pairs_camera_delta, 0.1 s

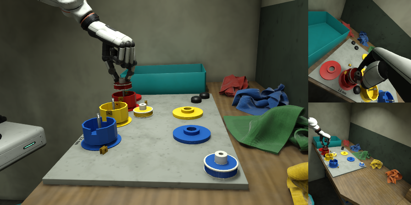R -114 -92 851, 6 95 30, 99 -2 -12, 7, tips 22 47 176, 22 86 178, 9 64 89, -15 61 79, -31 59 72. Base. Camera 1095, -5 -95 -30

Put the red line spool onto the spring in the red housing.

position x=+0 y=+2 z=+1 grip=-7 thumb thumb_x=+1 thumb_y=+11 thumb_z=-3 index index_x=+2 index_y=-11 index_z=-3 middle middle_x=+0 middle_y=-1 middle_z=+0 ring ring_x=+0 ring_y=+0 ring_z=+0 little little_x=+1 little_y=-1 little_z=+1 | base forward=+0 left=+0 turn_left=+0.0
